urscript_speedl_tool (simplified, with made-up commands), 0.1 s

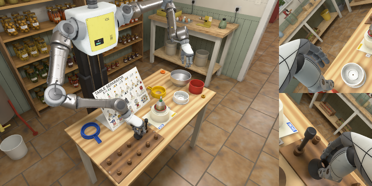R -20 902 733, 1 100 0, 92 -1 -40, 22, tips 16 32 134, 26 70 135, 7 70 136, -10 44 69. L 334 689 1194, 1 100 0, -37 0 93, 42, tips 14 -21 134, 26 -80 135, 7 -80 135, -11 -44 71. Base. Camera 971, -1 63 78, 100 1 0

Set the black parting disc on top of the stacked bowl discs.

right: speedl(in_tool([0.030, 0.009, -0.187, 0.00, 0.00, 0.00]), a=5)
right: rq_move(239)
right: set_thumb([0.000, 0.000, 0.000])
right: set_index([0.000, 0.000, 0.000])
right: set_middle([0.000, 0.000, 0.000])
right: set_ring([0.000, 0.000, 0.000])
left: speedl(in_tool([0.000, 0.000, 0.000, 0.00, 0.00, 0.00]), a=5)
left: rq_move(150)
left: set_thumb([0.000, 0.000, 0.000])
left: set_index([0.000, 0.000, 0.000])
left: set_middle([0.000, 0.000, 0.000])
left: set_ring([0.000, 0.000, 0.000])
set_base([0.000, 0.000, 0.00])
